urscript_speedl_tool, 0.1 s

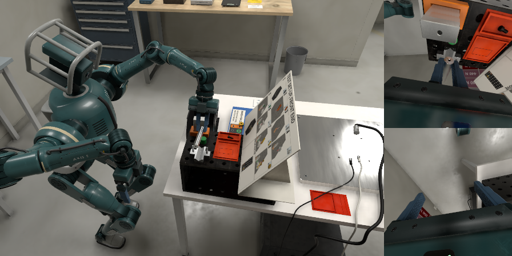R -231 754 540, 0 100 0, 20 0 98, 110. L 8 728 784, -11 92 -37, 96 0 -27, 19. Base. Camera 1022, -3 68 73, 100 4 0

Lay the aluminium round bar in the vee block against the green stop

speedl(in_tool([0.000, 0.000, 0.000, 0.00, 0.00, 0.00]), a=5) # right
rq_move(0) # right
speedl(in_tool([0.024, 0.011, 0.106, -0.10, 0.00, -0.14]), a=5) # left
rq_move(238) # left
set_base([0.000, 0.000, 0.00])
